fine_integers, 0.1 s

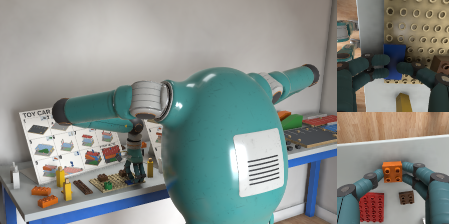R 358 -529 22, -1 0 -100, 3 100 0, 28, tips 0 -23 146, 12 22 147, -12 22 147. L 359 120 11, 2 0 -100, 100 5 2, 9, tips 0 14 128, 12 -13 129, -12 -13 129. Base. Camera -1074 862 714, 82 -51 -25, -53 -85 3
35832,-52909,2238,-411,-31351,-46,2796,0,-2310,14551,1151,2186,14659,-1151,2207,14684,35890,12013,1052,21483,22688,169,947,0,1395,12791,1151,-1252,12894,-1152,-1274,12905,0,0,0

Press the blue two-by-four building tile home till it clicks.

35888,-52899,2250,-411,-31351,-41,1304,0,-1785,14422,1151,1826,14596,-1152,1807,14584,35526,12269,-284,21518,22781,134,1538,0,1590,13083,1152,-1585,13171,-1151,-1657,13277,-9,1,0
